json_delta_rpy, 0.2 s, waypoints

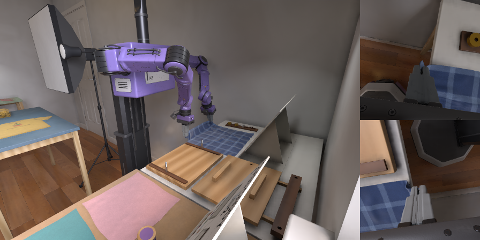R 236 89 825, -1 0 -100, -99 13 0, 2. L 275 390 832, 6 43 -90, 99 -13 0, 2. Base. Camera 721 -742 1239, -50 80 -32, 85 52 -3

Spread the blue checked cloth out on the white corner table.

{"right": {"position": {"x": -12.7, "y": 1.7, "z": -15.1}, "rotation": {"roll": 0.1, "pitch": -0.1, "yaw": -0.1}, "grip": 0.00}, "left": {"position": {"x": -12.6, "y": 1.7, "z": -15.2}, "rotation": {"roll": -0.1, "pitch": 0.0, "yaw": 0.0}, "grip": 0.00}}
